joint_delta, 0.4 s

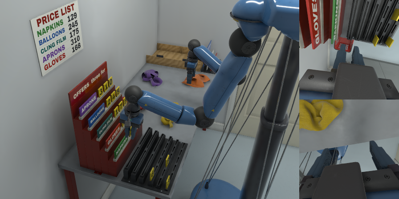R joints 24 -4 118 0 -114 -23, 371 -342 212, 0 0 -100, 0 -100 0, 94. L joints 19 13 104 1 -112 -108, 494 350 244, 9 1 -100, -100 0 -9, 18. Torso joints 845. Base. Camera 66 1286 1097, 28 -79 -54, -94 -34 1

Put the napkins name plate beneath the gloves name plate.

L571358634507504431540 B500500500
